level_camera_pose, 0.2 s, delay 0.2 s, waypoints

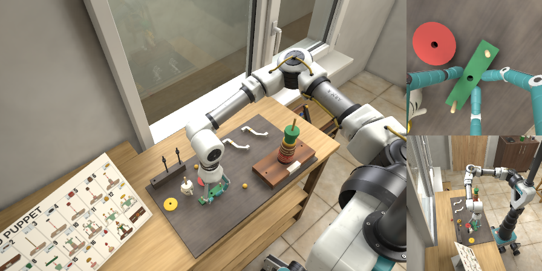R -30 926 492, 0 100 0, 63 0 -78, 24, tips 0 -24 199, 13 10 198, -12 10 197. Base. Camera 950, -5 76 65, 100 7 0
R492731373500600500563500422024t500500500i500500500m500500500 B500500500

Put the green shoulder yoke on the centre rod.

R497717375500600500563500422007t500512497i493493497m506493498
